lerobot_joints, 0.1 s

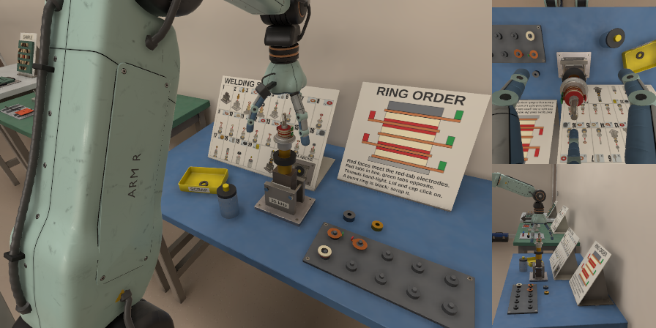R joints -6 12 86 -1 71 -53, 482 51 258, 0 0 -100, 50 87 0, 142, tips 0 -81 147, 70 40 147, -70 40 147. Torso joints 161. Base. Camera -42 -220 559, 66 50 -57, 55 -83 -8
{"j1.pos": -6.3, "j2.pos": 12.1, "j3.pos": 85.7, "j4.pos": -1.2, "j5.pos": 70.9, "j6.pos": -53.4, "grip.pos": 100, "thumb_x.pos": 0.0, "thumb_y.pos": -81.3, "thumb_z.pos": 146.8, "index_x.pos": 70.1, "index_y.pos": 40.4, "index_z.pos": 147.0, "middle_x.pos": -70.3, "middle_y.pos": 40.3, "middle_z.pos": 147.0, "t1.pos": 160.6, "forward.pos": 0.0, "left.pos": 0.0, "turn_left.pos": 0.0}

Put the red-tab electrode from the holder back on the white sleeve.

{"j1.pos": -6.3, "j2.pos": 12.0, "j3.pos": 85.4, "j4.pos": -1.2, "j5.pos": 71.3, "j6.pos": -53.4, "grip.pos": 97, "thumb_x.pos": 0.0, "thumb_y.pos": -72.7, "thumb_z.pos": 146.9, "index_x.pos": 64.1, "index_y.pos": 36.9, "index_z.pos": 147.0, "middle_x.pos": -64.1, "middle_y.pos": 37.2, "middle_z.pos": 147.0, "t1.pos": 160.6, "forward.pos": -0.1, "left.pos": -0.2, "turn_left.pos": 0.0}
